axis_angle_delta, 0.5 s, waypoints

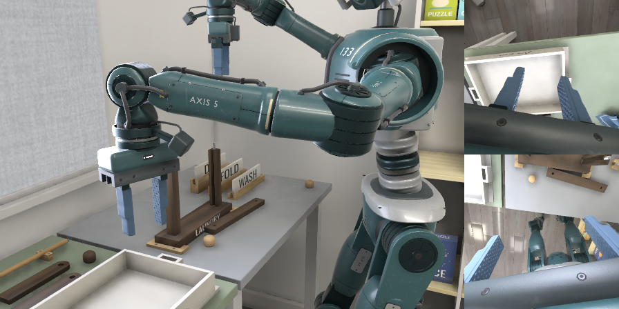R 416 2 457, 0 0 -100, 0 -100 0, 110. L 469 514 279, -1 1 -100, 65 76 0, 45. Base. Camera 256 1141 560, 12 -96 -26, -99 -12 -2

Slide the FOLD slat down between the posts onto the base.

right position: 5.9 -6.2 -5.3; rotation: 0.46 0.23 -0.86 28.0
left position: 0.0 0.0 0.0
base: 0.0 0.0 0.0
